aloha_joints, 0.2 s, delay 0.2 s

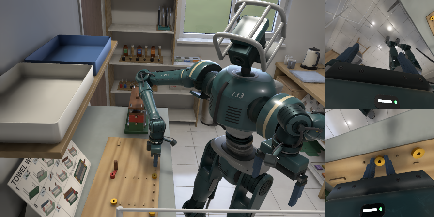R joints 70 58 -110 126 -122 68 -70, 299 -218 25, 0 0 -100, 55 84 0, 26. L joints 19 104 6 121 115 -103 33, 298 388 370, 0 0 -100, 0 -100 0, 110. Torso joints 486. Base. Camera 864 690 887, -48 -74 -47, -85 53 4
[0.331, 1.819, 0.096, 2.117, 2.008, -1.803, 0.569, 1.00, 1.227, 1.008, -1.917, 2.200, -2.125, 1.194, -1.230, 0.23, 0.486, 0.000, 0.000, 0.000]

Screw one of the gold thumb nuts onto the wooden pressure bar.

[0.332, 1.819, 0.096, 2.118, 2.008, -1.804, 0.569, 1.00, 1.364, 1.159, -1.837, 2.342, -1.957, 1.311, -1.320, 0.00, 0.486, 0.000, 0.000, 0.000]
